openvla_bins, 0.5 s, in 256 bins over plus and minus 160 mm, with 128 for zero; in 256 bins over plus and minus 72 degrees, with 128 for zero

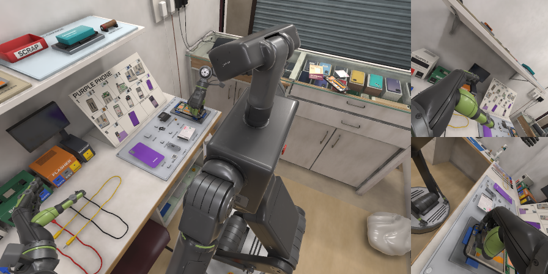R -36 -114 1110, 0 69 73, -47 64 -61, 2, tips 18 33 107, 19 56 109, 6 43 74, -9 41 65, -21 39 60. L -365 128 513, 19 -61 77, 97 22 -7, 96, tips 15 12 123, 21 -106 124, 4 -106 125, -13 -107 122, -28 -104 102. Base. Camera 773, -1 -66 -75

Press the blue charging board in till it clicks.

128 137 136 128 132 132 0 128 131 128 128 126 128 128 128 128 128 128 128 128 128 128 128 129 127 128 128 128 255 128 128 128 128 128 128 128 128 128 128 128 128 128 128 128 128 128 128
